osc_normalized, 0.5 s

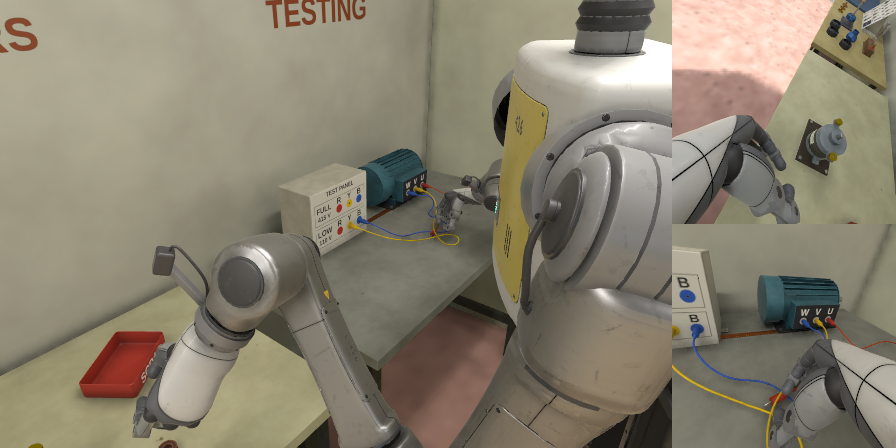R 187 -673 40, 42 18 -89, 40 -92 0, 10, tips 17 32 122, 18 69 124, 7 47 80, -11 43 71. L 542 185 225, 72 -39 -57, 1 -82 58, 9, tips 17 -33 122, 18 -69 123, 7 -47 80, -11 -44 71. Base. Camera 216 548 649, 20 -87 -45, -98 -20 -4

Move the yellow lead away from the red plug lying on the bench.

[0.219, 0.088, -0.066, -0.012, -0.003, 0.015, 0.89, 0.005, 0.016, 0.000, -0.003, -0.022, 0.000, 0.000, 0.000, 0.000, 0.000, 0.000, 0.000, 0.000, 0.000, 0.000, 0.000, 0.000, 0.000, 0.82, 0.000, 0.000, 0.000, 0.000, 0.000, 0.000, 0.000, 0.000, 0.000, 0.000, 0.000, 0.000, 0.000, 0.000, 0.000]
